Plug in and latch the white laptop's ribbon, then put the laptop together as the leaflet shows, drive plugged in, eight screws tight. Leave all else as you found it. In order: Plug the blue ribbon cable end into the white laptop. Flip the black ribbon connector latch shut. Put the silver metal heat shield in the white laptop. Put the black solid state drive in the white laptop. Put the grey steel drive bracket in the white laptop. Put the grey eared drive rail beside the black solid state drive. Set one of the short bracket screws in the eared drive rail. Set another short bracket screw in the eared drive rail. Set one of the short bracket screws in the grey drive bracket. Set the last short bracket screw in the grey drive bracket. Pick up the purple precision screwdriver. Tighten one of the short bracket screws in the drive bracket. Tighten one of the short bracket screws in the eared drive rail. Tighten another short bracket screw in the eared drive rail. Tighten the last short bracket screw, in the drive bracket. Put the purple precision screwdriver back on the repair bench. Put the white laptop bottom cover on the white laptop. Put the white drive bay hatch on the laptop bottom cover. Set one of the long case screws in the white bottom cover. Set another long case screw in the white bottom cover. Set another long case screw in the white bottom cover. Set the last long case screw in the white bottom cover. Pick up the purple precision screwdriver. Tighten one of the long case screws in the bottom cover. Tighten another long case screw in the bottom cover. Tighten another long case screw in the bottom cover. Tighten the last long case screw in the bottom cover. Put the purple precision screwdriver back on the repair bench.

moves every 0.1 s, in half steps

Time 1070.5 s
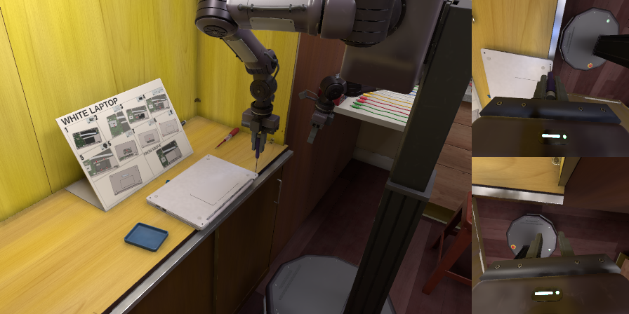C532 R582668550484599506538501592032e677591533 L528655506500600500588500453015e496539458

Re490504443
Re486504444
Re482502445
Re479502447
R495492495e484504475 L500490500500498500500
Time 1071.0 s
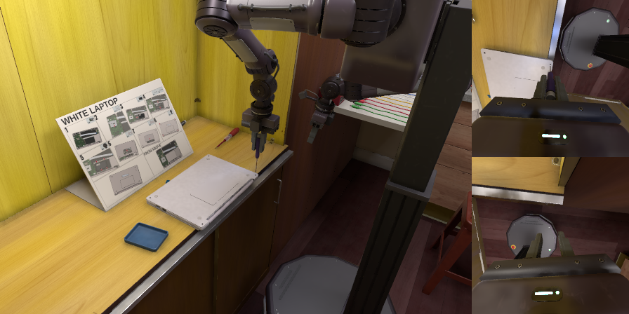C532 R582667550484599506538501592032e673591516 L528655506500600500588500453015e496539458

R486482491500502500500 L498478502502498498500
R472466483495520503500 L497472507504492491500
R458452474490540508500 L498474511508482482500
R448440466482562512500 L500478510511476473500
R443436465476578513500 L500480508509474467500
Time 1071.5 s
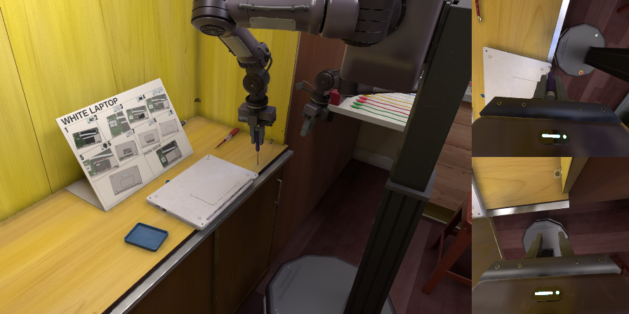C532 R574659546481598504557508582032e670594520 L528650508510599505592493462015e494537449

R443436463472586512500 L500478510509474465500
R448440466470588511500 L503478512509474465500
R451444472467588509500 L503480512507474464500
R453446471465586509500 L502480510505474464500
R455446471463586508500e441528541 L502480510502474463500
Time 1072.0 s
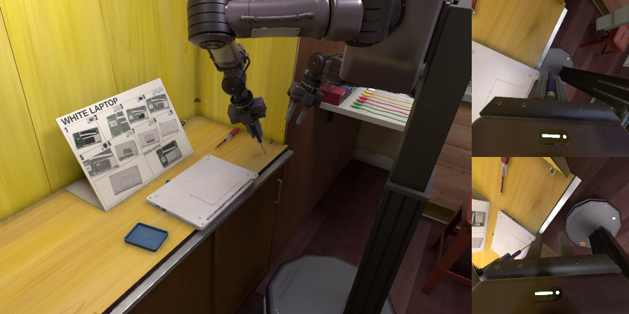C532 R559643537471596497595529510032e658603532 L528644511539590518592463484015e493540436

R453444469460586506500e433526551 L504480509502476461500
R450442468458584505500 L502480510500478461500
R448438468456584503500 L500478510498478462500
R446440469457576501500e427510540 L500476510498480462500
R446446467463566500500e427508524 L500476510498480460500
